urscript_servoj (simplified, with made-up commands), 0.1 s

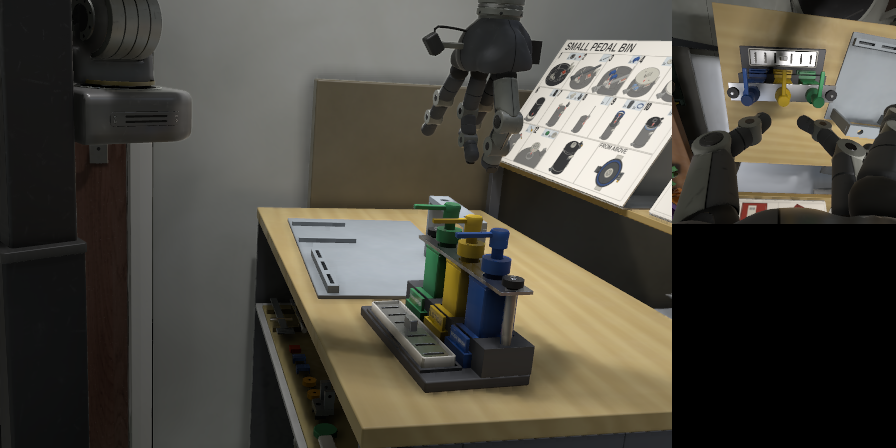R joints 79 37 24 85 -36 73 -136, 344 -538 1107, 0 2 -100, 44 90 2, 35, tips 0 -30 175, 30 125 156, 0 28 178, -30 122 159. Torso joints 865. Base. Camera -450 -1146 1234, 64 73 -24, 76 -65 6
servoj([1.3818, 0.6452, 0.4233, 1.4864, -0.6239, 1.2823, -2.3814])
rq_move(197)
set_thumb([0.000, -0.030, 0.175])
set_index([0.030, 0.125, 0.156])
set_middle([0.000, 0.028, 0.178])
set_ring([-0.030, 0.122, 0.159])
set_torso([0.865])
set_base([0.000, 0.000, 0.0000])

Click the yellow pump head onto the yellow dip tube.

halt
